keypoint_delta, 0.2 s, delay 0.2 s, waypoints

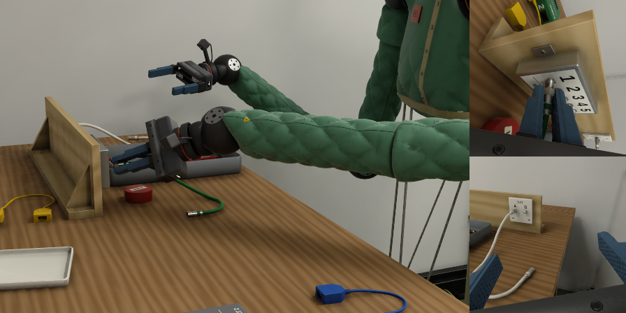R -187 317 1986, -80 7 -60, -59 -27 76, 110. L -213 371 1350, -93 35 14, -23 -82 53, 10. Camera 452, 0 25 97, 100 0 0

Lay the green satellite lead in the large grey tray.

R500500500500500499500500499 L516481513505523487502504493
